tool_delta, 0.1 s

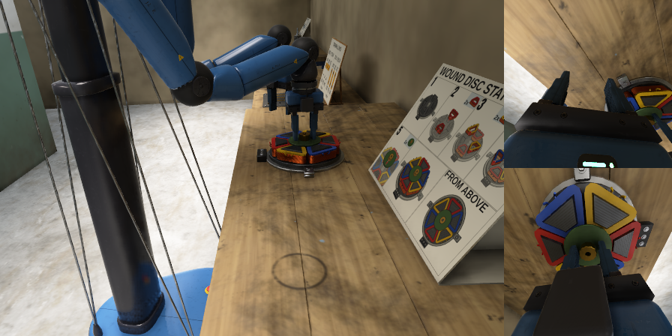R 127 353 992, 0 100 0, -100 0 -7, 39. L 77 332 1205, 0 100 0, 67 0 -74, 66. Base. Camera 420, -2 41 91, 100 6 0

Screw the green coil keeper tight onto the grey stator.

R500500499500500444500 L500500500 B500500500
